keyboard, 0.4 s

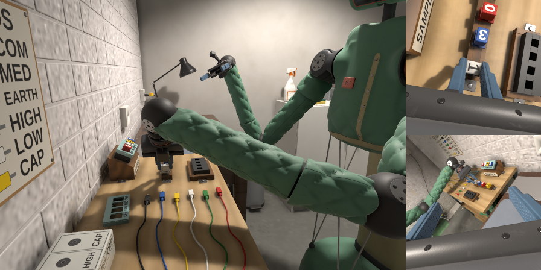R 44 20 1240, -43 23 -87, -79 38 49, 110. L -122 277 725, -7 82 56, 99 0 13, 23. Base. Camera 320, -1 25 97, 100 2 0

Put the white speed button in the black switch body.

L> d2 r43 w1 q3 x22
